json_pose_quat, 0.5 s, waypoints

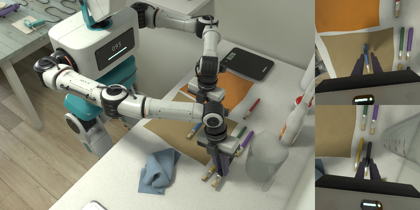R 696 -77 947, 26 1 -97, 96 4 26, 16. L 515 75 959, 1 -1 -100, 100 5 1, 26. Base. Camera 864 -595 1837, -44 51 -74, 77 64 -3
{"right": {"position": [0.696, -0.077, 0.947], "rotation": [0.092, 0.685, 0.716, 0.095], "gripper": 0.016}, "left": {"position": [0.515, 0.075, 0.959], "rotation": [0.006, 0.691, 0.723, 0.001], "gripper": 0.026}, "base": [0.000, 0.000, 0.000]}

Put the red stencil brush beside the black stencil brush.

{"right": {"position": [0.658, -0.074, 0.965], "rotation": [0.074, 0.688, 0.718, 0.079], "gripper": 0.000}, "left": {"position": [0.538, 0.175, 0.969], "rotation": [0.004, 0.692, 0.722, 0.001], "gripper": 0.029}}
